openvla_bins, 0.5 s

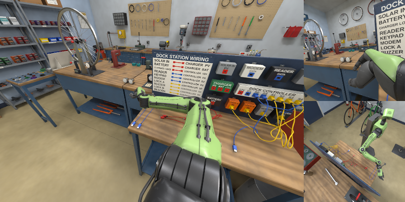R -141 -50 779, -63 22 74, 30 -82 49, 16, tips 15 25 124, 15 68 125, 7 43 74, -10 40 66. Base. Head -60 36. Camera 546, 0 -81 -58

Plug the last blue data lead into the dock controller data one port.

118 155 139 111 71 80 42 128 128 128 128 128 128 128 128 128 128 128 128 128 128 128 128 128
